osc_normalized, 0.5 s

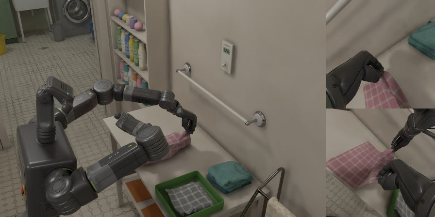R 484 115 880, 3 4 -100, 98 22 3, 0, tips 14 47 121, 21 57 125, 4 54 123, -12 52 121, -28 54 109. L 722 123 880, 0 -10 -99, -100 5 0, 0, tips 14 -45 121, 17 -57 126, 3 -52 124, -12 -48 122, -28 -51 110. Base. Camera 1 -1091 1841, 37 78 -50, 90 -44 -2

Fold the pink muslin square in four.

[-0.012, 0.458, -0.041, 0.142, 0.045, 0.243, 1.00, 0.000, 0.000, 0.000, 0.000, 0.000, 0.000, 0.000, 0.000, 0.000, 0.000, 0.000, 0.000, 0.000, 0.000, 0.000, -0.018, 0.460, -0.045, -0.171, 0.008, -0.033, 1.00, 0.000, 0.000, 0.000, 0.000, 0.000, 0.000, 0.000, 0.000, 0.000, 0.000, 0.000, 0.000, 0.000, 0.000, 0.000, 0.000, 0.000, 0.000]
